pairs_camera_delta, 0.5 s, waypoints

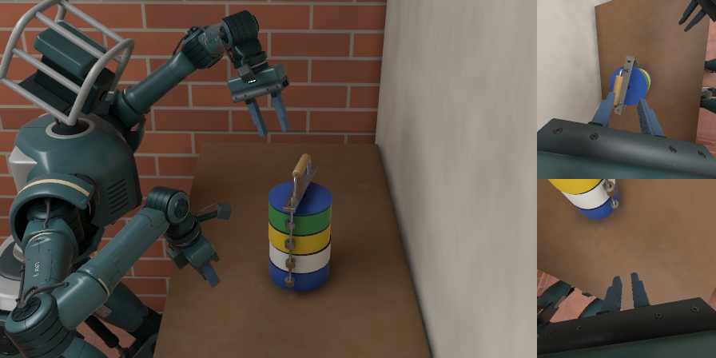R -115 191 1388, 31 70 65, 57 41 -71, 18. L 10 -105 1440, 32 91 27, -89 19 42, 40. Base. Camera 1775, 0 -87 -50

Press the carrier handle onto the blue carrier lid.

R: position x=+0 y=+0 z=+0 | L: position x=-44 y=-11 z=+0 rotation rx=-0.9 ry=+2.4 rz=-4.1 | base forward=+0 left=+0 turn_left=+0.0
